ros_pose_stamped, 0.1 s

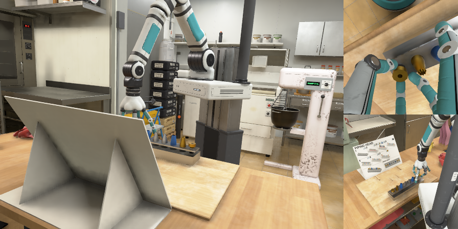R 485 131 89, 0 0 -100, 72 69 0, 29, tips 0 -23 146, 90 -29 145, 14 18 146, -13 17 147, -100 -32 140. Base. Camera 830 1071 361, -48 -85 -19, -87 48 6
pose: {position: {x: 0.4847, y: 0.1307, z: 0.0887}, orientation: {x: -0.394, y: -0.919, z: 0.000, w: 0.002}}
gripper: {position: 0.0287}
thumb: {thumb_x: 0.0000, thumb_y: -0.0228, thumb_z: 0.1462}
index: {index_x: 0.0898, index_y: -0.0292, index_z: 0.1452}
middle: {middle_x: 0.0138, middle_y: 0.0181, middle_z: 0.1463}
ring: {ring_x: -0.0126, ring_y: 0.0174, ring_z: 0.1465}
little: {little_x: -0.1003, little_y: -0.0325, little_z: 0.1398}
base: {forward: 0.0000, left: 0.0000, turn_left: 0.000}

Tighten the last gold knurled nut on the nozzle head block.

pose: {position: {x: 0.4909, y: 0.1351, z: 0.0889}, orientation: {x: -0.296, y: -0.955, z: 0.001, w: 0.002}}
gripper: {position: 0.0483}
thumb: {thumb_x: 0.0000, thumb_y: -0.0330, thumb_z: 0.1463}
index: {index_x: 0.1034, index_y: -0.0334, index_z: 0.1369}
middle: {middle_x: 0.0194, middle_y: 0.0268, middle_z: 0.1464}
ring: {ring_x: -0.0197, ring_y: 0.0271, ring_z: 0.1465}
little: {little_x: -0.1065, little_y: -0.0345, little_z: 0.1346}
